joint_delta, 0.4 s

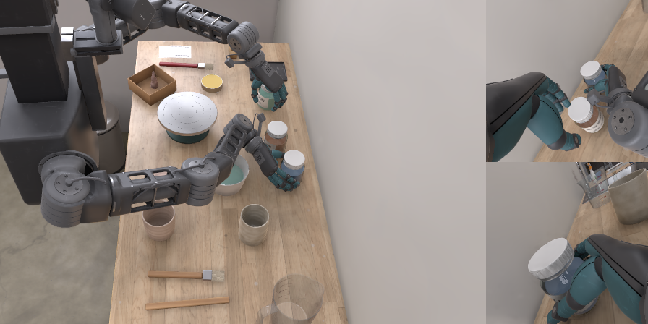R joints 74 -10 -106 53 -155 105 13, 665 -7 42, 89 -14 -44, -17 -99 -1, 91, tips 15 -6 125, 21 100 126, 4 100 125, -13 100 122. L joints 87 51 -79 100 82 -63 11, 593 164 182, 0 1 -100, -78 62 1, 50, tips 15 -15 124, 21 -79 125, 4 -79 125, -12 -80 122. Torso joints 368. Base. Camera 252 -934 1249, 16 62 -77, 98 -17 7

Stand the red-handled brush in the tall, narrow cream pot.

R529525513577513549503500t500500500i500501500m500500500r500500500 L488599491597392478699501t500500500i500500500m500500500r500500500 T499 B500500500
